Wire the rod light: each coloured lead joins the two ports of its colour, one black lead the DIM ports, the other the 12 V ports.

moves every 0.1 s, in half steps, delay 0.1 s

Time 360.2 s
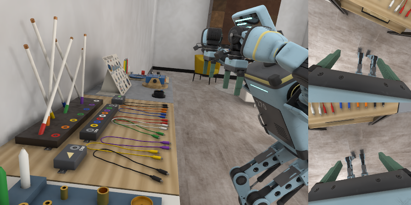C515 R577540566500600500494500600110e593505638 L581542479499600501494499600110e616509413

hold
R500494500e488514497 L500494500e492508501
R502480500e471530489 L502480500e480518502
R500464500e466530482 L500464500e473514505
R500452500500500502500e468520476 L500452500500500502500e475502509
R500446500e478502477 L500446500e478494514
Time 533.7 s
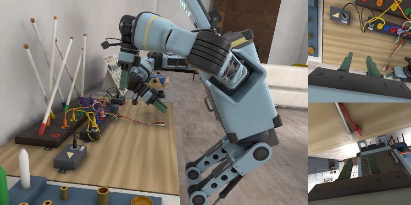C515 R521583519581557488515500599043e502529595 L475543456490599500506500600041e535503405

R500510498500500500500
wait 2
R500500500
hold
R498502500500500500470
R484512500500502500500
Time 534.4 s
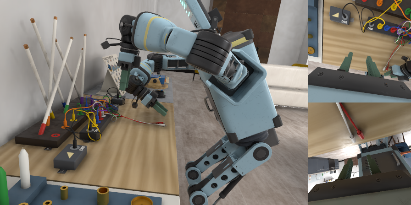C515 R521585518581557487515500599043e503531594 L475543456490599500506500600041e535503405

R468522500
R454530501500504500500
R450534498
R458538499500502500500
R470540499
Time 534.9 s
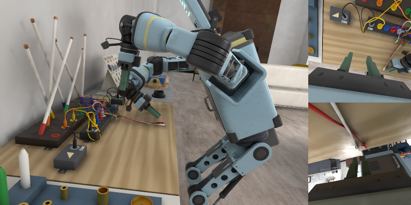C515 R512591518581557486518500598013e504536590 L475543456490600500506500600041e535503405

R484538500500502502500e506516483
R494532499
R498518500
R500506500500500500523
R502500504
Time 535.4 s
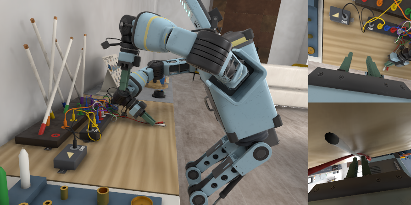C515 R508600518580557485519500598013e505541585 L475543456490599500506500600041e535503405

R503500506500500500514
R512500503
R525500497500500500495
R529500493
R529500493500500500496
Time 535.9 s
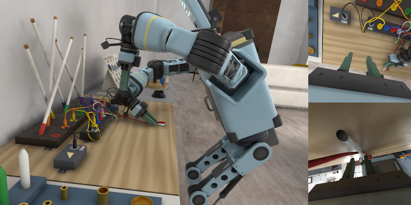C515 R511600518580557485519500598027e505541588 L475543456490600500506500600041e535503405

R529500495
R527500497
R514502498
R504506498
hold
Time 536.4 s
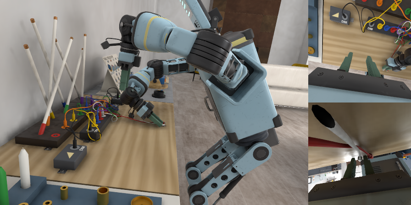C515 R517600517580558485519500598023e504541590 L475543456490599500506500600041e535503405

hold
R500506498500500500477
hold
hold
hold
hold
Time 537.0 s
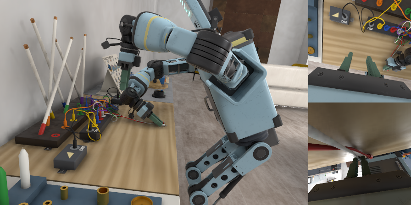C515 R517600518581557485518500598012e505541590 L475543457490599500506500600041e535503405

hold
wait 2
R498482500501500506500
R496454502503500512500e490448517
R491428505502498520500e488422521
R489416509505498527500e492406521
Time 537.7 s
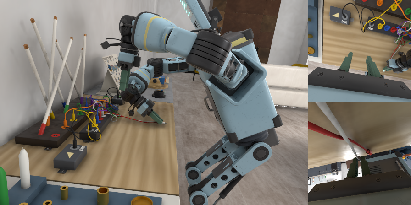C515 R517595517578561486518500598011e503536591 L474543456490600500506500600041e535503405

R487410513505498531500
R480412518505498531500
R468418531507498531500
R454428547506496533500
R441448564506496535500e517428546
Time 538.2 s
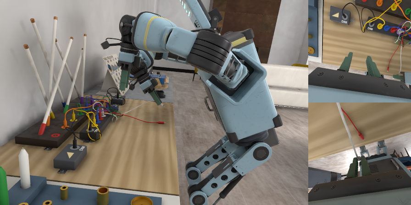C515 R512572522558581490517500599011e503511599 L475543456490599500506500600041e535503405

R431468575506498535500e519440550
R425480580506498537500e520452555
R425486580506496537500e522460557
R427490580506496537500e522466553
R425490580504498537500e524470555
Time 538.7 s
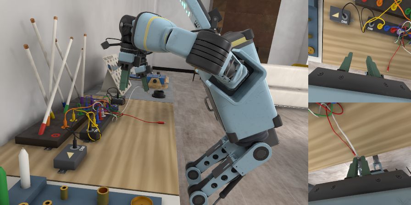C515 R493563542528596496514500599011e509495613 L475543456490599500506500600041e535503405

R423492580504498537500
R421492578506496537500
R416498571506498537500
R409500562504498539500
R404508552504498539500e508502521
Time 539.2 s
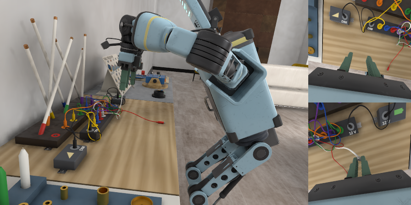C515 R472561563493600501511500599011e514490627 L475543456490599500506500600041e535503405

R399512541504498539500e503502508
R396516533504498539500
R394520528504496539500
R395524524502496536500
R397526523502498534500
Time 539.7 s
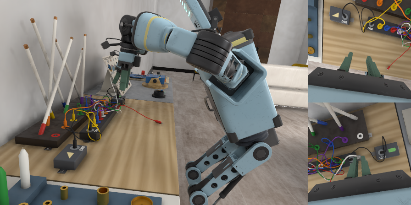C515 R444565575459591504508500600011e514493629 L475543456490599500506500600041e535503405

R409536520501500524500
R424546516501500512500e477542473
R453560509e479544475
R478566502e486540484
R492564499e489532487
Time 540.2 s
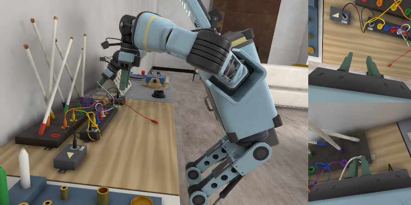C515 R422575580443582504507500600011e509504625 L474543456490599500506500600041e535503405

R496548500e493524493
R500530498
R500512500
hold
hold
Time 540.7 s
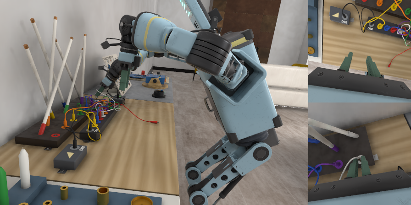C515 R421586580443582504507500600011e507510623 L475543456490599500506500600041e535503405

hold
R500510500500500502500
R500520500
R500524500500500502500
R498522500
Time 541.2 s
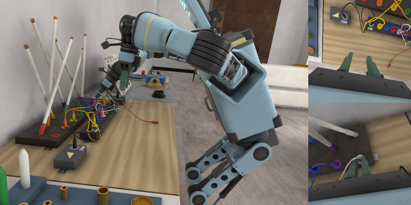C515 R421589580442582504507500600011e507512622 L475543456490599500506500600041e535503405

R498528500
R498532500
R500528500
R500524500
R500512500
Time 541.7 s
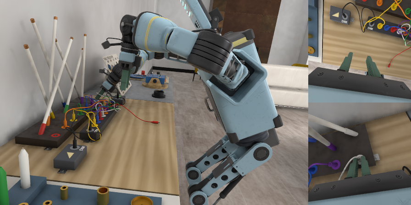C515 R421591580440580504507500600011e506513622 L475543456490599500506500600041e535503405

R500500500
R500498500
hold
hold
hold
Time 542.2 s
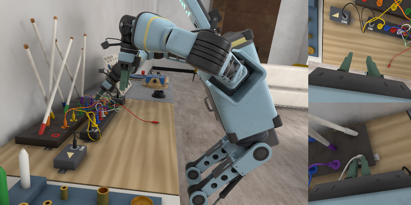C515 R421591580442581504507500600011e506513622 L475543456490599500506500600041e535503405

R500498500500500500512 L510510519499500492500
R502494500 L521520543500498482500
R510476499 L531528564499498474500
R520456498 L540534577498498468500
R528436501498500496500 L543536583498498464500e442490552
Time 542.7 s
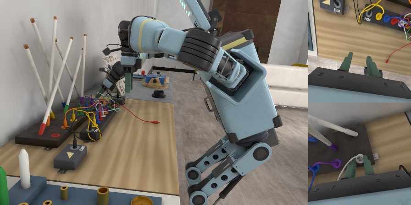C515 R423587580442581504507500600023e507512623 L480547467505600499505500600041e530502409

R534424504499500490504 L543538585500498464500e441492558
R537414510500500486500 L543538585500498464500
R542410517500500484503 L543538585500496464500
R553418534500500482500 L543538585500496464500
R563434549498500482500e542458553 L543536585500498464500
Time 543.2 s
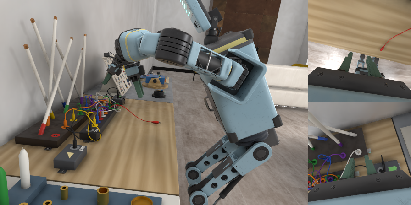C515 R433565583451587504507500600030e513498630 L492558490539592499503500600041e514502424

R570450560498500482500e549466562 L543538585500498464500
R575462569500498480505e553478566 L543538585500498464500
R577472571498498480500e552500572 L541544583500498464500
R578476573498500482500e554514574 L539548579500496464500
R578478577500500482500 L535558568502496464500
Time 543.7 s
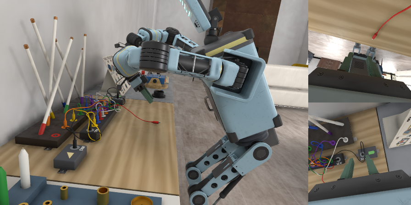C515 R453553600466594501506501600035e526491648 L503569513568573499501501600041e501512444

R578478575500500480505 L530566556502498468500
R576476573500500480500e556526559 L520560536500498480500e489552543
R576478575500500480500e556536557 L512546521501498490500e495530528
R578478575498500482500e557530551 L505526509e497516512
R573478569500500482500e552530542 L502510502
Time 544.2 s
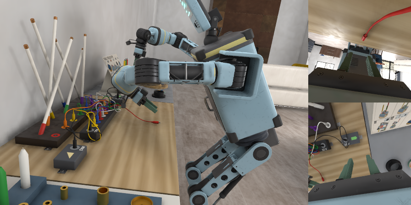C515 R474546620482598501506500600040e542497665 L509584524582557501499500600041e496527458

R558482557499502488500
R542490541501502492503
R522496523
hold
R500500500500500500500
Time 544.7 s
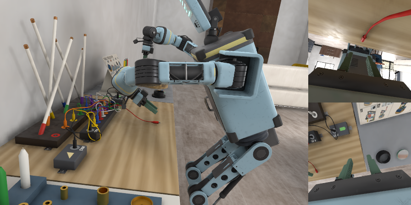C515 R486543631490599501506500600043e553502673 L509584524582558501499500600041e496528458

hold
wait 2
L502522502500504500483
L502544502500508500500
L504554502500508498500
L502554502500506500500
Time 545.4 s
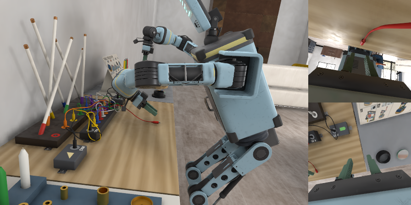C515 R486543631490599501506500600043e553502673 L510589525582557499502500600025e496531460

L502548500
L502536500
L500520500
hold
L500506500500500500476
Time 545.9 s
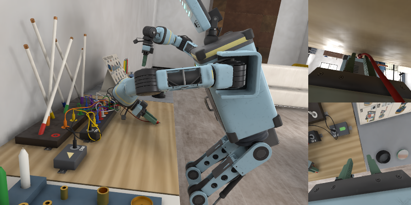C515 R486543631490599501506500600043e553502673 L510599525582557496504500600024e496537463

hold
hold
hold
hold
hold
L498482498499500506500e497474494
